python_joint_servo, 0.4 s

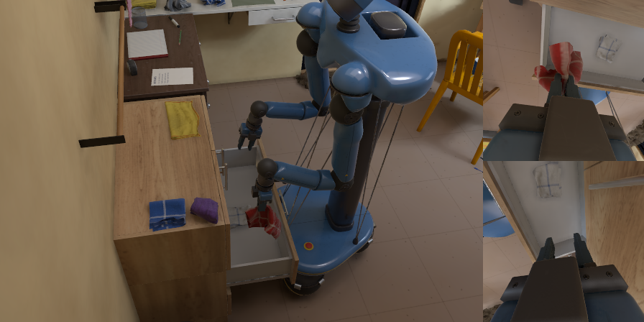R joints -9 -22 130 -3 -92 -81, 350 -181 683, 27 0 -96, 96 0 27, 40. L joints -2 -13 128 0 -112 2, 352 205 705, 6 0 -100, 0 -100 0, 12. Torso joints 522. Base. Camera 643 1333 2124, -13 -70 -71, -98 17 1
right.servo_j([-0.163, -0.383, 2.265, -0.044, -1.614, -1.419])
right.gripper.move(0.040)
left.servo_j([-0.038, -0.221, 2.239, 0.001, -1.959, 0.039])
left.gripper.move(0.012)
torso.move(0.522)
base.move(0.000, 0.000, 0.000)

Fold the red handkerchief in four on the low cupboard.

right.servo_j([-0.163, -0.385, 2.251, -0.044, -1.598, -1.418])
left.servo_j([-0.037, -0.226, 2.226, 0.001, -1.941, 0.039])
left.gripper.move(0.006)
torso.move(0.565)
